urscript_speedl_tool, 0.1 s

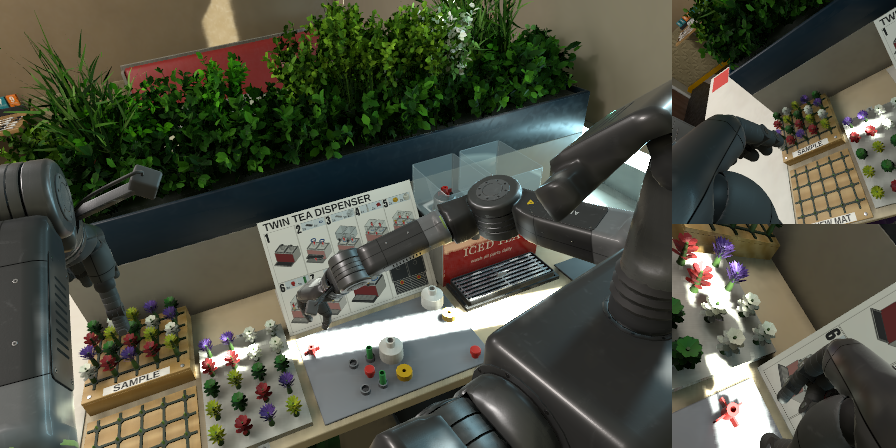R -142 766 727, -2 100 2, -79 -3 61, 17, tips 15 24 124, 16 69 126, 6 44 74, -10 40 66, -21 39 60. L -328 358 412, 0 100 0, 51 0 -86, 96, tips 15 12 123, 21 -106 124, 4 -106 125, -13 -107 122, -28 -104 102. Base. Camera 1670, -7 56 82, 99 13 0

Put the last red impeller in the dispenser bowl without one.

speedl(in_tool([0.059, 0.042, 0.123, 0.00, 0.01, -0.48]), a=5) # right
rq_move(209) # right
set_thumb([0.000, 0.000, 0.000]) # right
set_index([0.000, 0.000, 0.000]) # right
set_middle([0.000, 0.000, 0.000]) # right
set_ring([0.000, 0.000, 0.000]) # right
set_little([0.000, 0.000, 0.000]) # right
speedl(in_tool([0.000, 0.000, 0.000, 0.00, 0.00, 0.00]), a=5) # left
rq_move(0) # left
set_thumb([0.000, 0.000, 0.000]) # left
set_index([0.000, 0.000, 0.000]) # left
set_middle([0.000, 0.000, 0.000]) # left
set_ring([0.000, 0.000, 0.000]) # left
set_little([0.000, 0.000, 0.000]) # left
set_base([0.000, 0.000, 0.00])
